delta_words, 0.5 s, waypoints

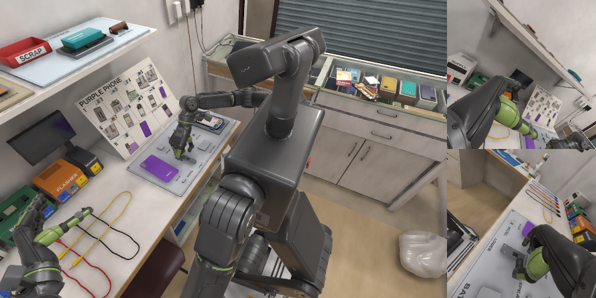R -168 743 624, 8 100 -6, -49 -2 -87, 17, tips 17 24 106, 17 69 107, 6 44 73, -10 40 65, -21 39 59. L -370 464 245, 19 18 97, 97 11 -21, 96, tips 15 12 123, 21 -106 124, 4 -106 125, -13 -107 122, -28 -104 102. Base. Camera 773, -1 75 66, 100 1 0

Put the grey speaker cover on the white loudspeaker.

R right 9 down 25 near 4 ccw 1 open 1t500500501i500501500m500500501r500499501l500499501 L left 1 near 1t500500500 B500500500
